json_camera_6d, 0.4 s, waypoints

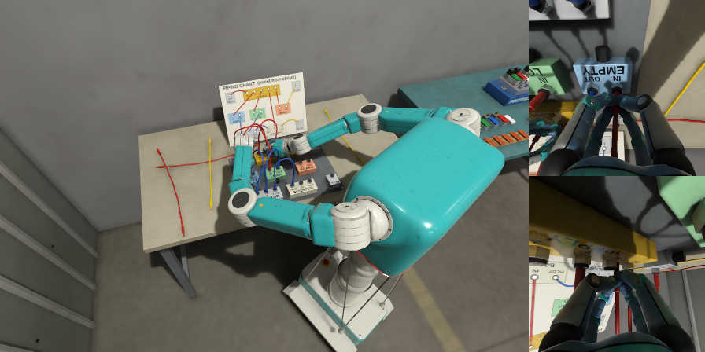R 13 -120 1374, -66 5 75, -75 -10 -65, 0, tips 0 -1 119, 6 0 123, 0 13 121, -12 0 121. L -89 -22 1279, -7 45 89, -50 76 -42, 4, tips 0 7 122, 8 0 122, 0 -10 122, -10 0 122. Base. Camera 1075, 1 -62 -79
{"right": {"position": [0.013, -0.120, 1.374], "rotation": [-0.036, 0.994, -0.104, -0.752, -0.095, -0.652], "gripper": 0.000, "thumb": [0.000, -0.001, 0.119], "index": [0.006, 0.000, 0.123], "middle": [0.000, 0.013, 0.121], "ring": [-0.012, 0.000, 0.121]}, "left": {"position": [-0.089, -0.022, 1.279], "rotation": [0.861, 0.478, -0.175, -0.504, 0.757, -0.416], "gripper": 0.004, "thumb": [0.000, 0.007, 0.122], "index": [0.008, 0.000, 0.122], "middle": [0.000, -0.010, 0.122], "ring": [-0.010, 0.000, 0.122]}, "base": [0.000, 0.000, 0.000]}

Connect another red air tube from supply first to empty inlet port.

{"right": {"position": [0.014, -0.108, 1.389], "rotation": [-0.031, 0.993, -0.116, -0.759, -0.099, -0.643], "gripper": 0.000, "thumb": [0.000, 0.019, 0.102], "index": [-0.032, 0.000, 0.085], "middle": [0.000, -0.020, 0.093], "ring": [0.020, 0.000, 0.094]}, "left": {"position": [-0.090, -0.022, 1.280], "rotation": [0.861, 0.476, -0.178, -0.504, 0.756, -0.417], "gripper": 0.000, "thumb": [-0.004, -0.009, 0.111], "index": [-0.018, -0.010, 0.102], "middle": [-0.007, 0.027, 0.086], "ring": [0.026, -0.008, 0.088]}, "base": [0.000, 0.000, 0.000]}
